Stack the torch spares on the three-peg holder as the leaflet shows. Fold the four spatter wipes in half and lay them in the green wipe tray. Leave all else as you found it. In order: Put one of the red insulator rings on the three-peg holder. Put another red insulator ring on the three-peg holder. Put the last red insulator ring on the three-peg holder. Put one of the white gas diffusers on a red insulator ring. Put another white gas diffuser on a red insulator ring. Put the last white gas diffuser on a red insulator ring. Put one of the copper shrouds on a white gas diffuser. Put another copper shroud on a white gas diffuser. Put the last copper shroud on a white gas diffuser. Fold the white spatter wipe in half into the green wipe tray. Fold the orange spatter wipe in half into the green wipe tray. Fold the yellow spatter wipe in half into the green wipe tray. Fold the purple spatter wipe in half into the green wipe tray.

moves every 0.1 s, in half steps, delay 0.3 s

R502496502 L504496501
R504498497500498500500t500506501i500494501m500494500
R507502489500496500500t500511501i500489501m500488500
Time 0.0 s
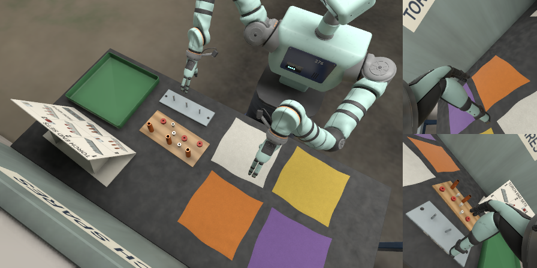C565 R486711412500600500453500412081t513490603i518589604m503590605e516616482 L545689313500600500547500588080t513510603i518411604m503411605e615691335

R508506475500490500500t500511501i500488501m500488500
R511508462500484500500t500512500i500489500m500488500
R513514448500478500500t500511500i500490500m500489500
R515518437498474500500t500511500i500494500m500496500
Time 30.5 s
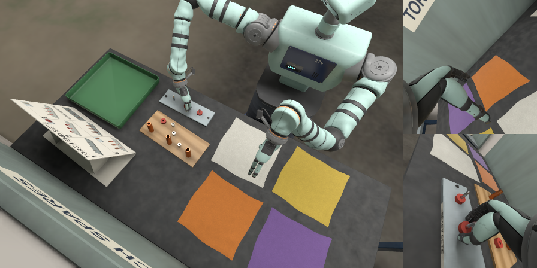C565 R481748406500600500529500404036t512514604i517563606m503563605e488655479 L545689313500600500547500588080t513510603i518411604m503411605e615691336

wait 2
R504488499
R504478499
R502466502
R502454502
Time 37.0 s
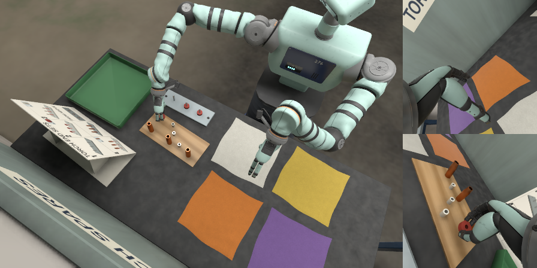C565 R453736385500600500486500401021t513521604i518555605m503555605e484667471 L546689313500600500547500588080t513510603i518411604m503411605e615691336

R524486557502510498500t501512497i499492498
R527494565500512500500t501514497i499491498m501496499
R528500567500512500500t501515496i499490497
R528502567500510498500m500495498
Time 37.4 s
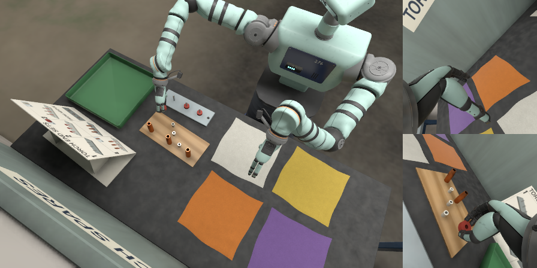C565 R456728392500600500482500402021t513521604i518555605m503555605e487655476 L545689313500600500547500588080t513510603i518411604m503411605e615691336

R525500559500508500500i499489497
R519498548500508500500
R515498534502506500500t500510498i499493498m500497499
R511498523
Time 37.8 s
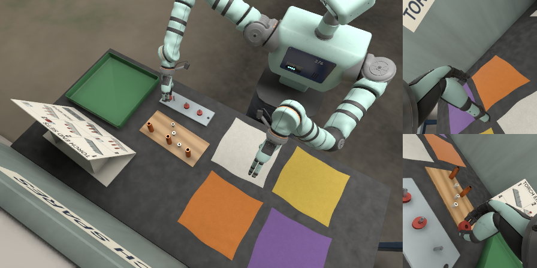C565 R460728405500600500474500403021t513522604i518555605m504555605e495640480 L546689313500600500547500588080t513510603i518411604m503411605e615691336

R508498513500502500500
hold
hold
hold
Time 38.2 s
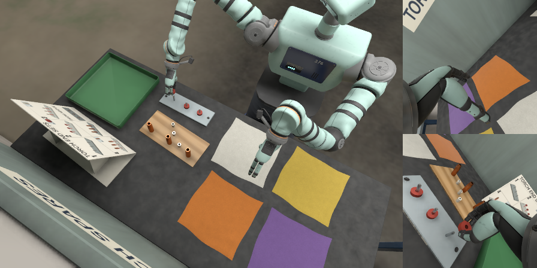C565 R464729415500600500469500405021t513521604i517555605m503555605e499635483 L546689313500600500547500588080t513510603i518411604m503411605e615691336

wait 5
R502498502
R502502502
R502508500
R502512500
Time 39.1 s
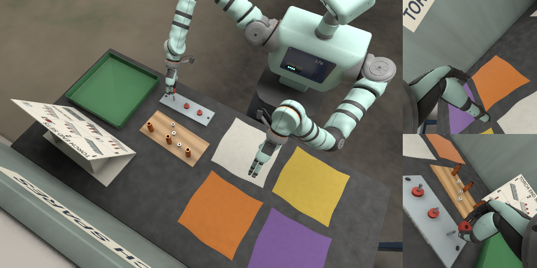C565 R464729415500600500468500405021t513521604i517555605m503555605e499635483 L546689313500600500547500588080t513510603i518411604m503411605e615691336

R502516502
R504518501
R504520501
R502522502
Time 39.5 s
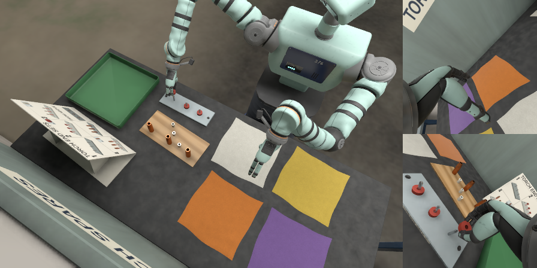C565 R464732415500600500468500405021t513521604i517555605m503555605e498636483 L546689313500600500547500588080t513510603i518411604m503411605e615691336

R502522502
R502522502500500500500
R504522501
R504520501
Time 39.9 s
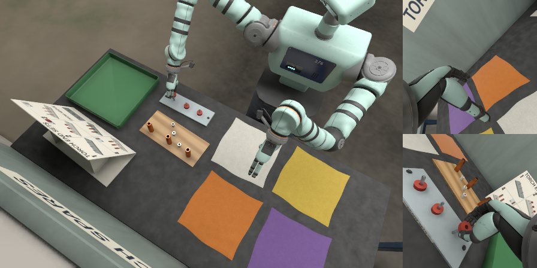C565 R464737415500600500468500405021t513521604i517555605m503555605e495640481 L546689313500600500547500588080t513510603i518411604m503411605e615691336

R502520502
R502520502
R502518502
R502514502
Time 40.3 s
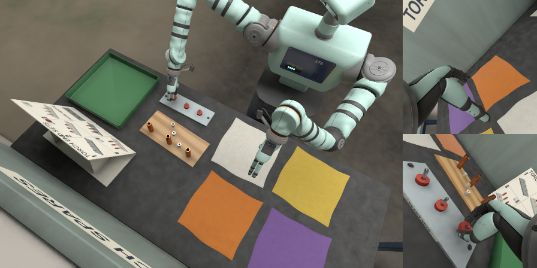C565 R465743415500600500469500405021t513521604i517555605m503555605e493643480 L546689313500600500547500588080t513510603i518411604m503411605e615691336

R502508502
R502504500
hold
R504496501
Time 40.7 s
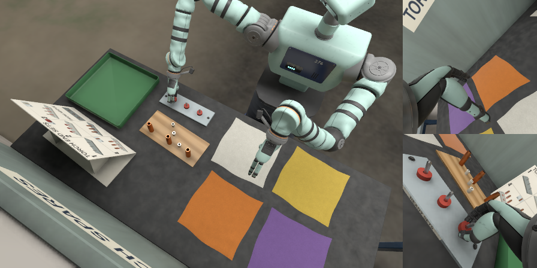C565 R464747415500600500469500405021t513521604i517555605m503555605e491647480 L545689313500600500547500588080t513510603i518411604m503411605e615691336

hold
hold
hold
hold
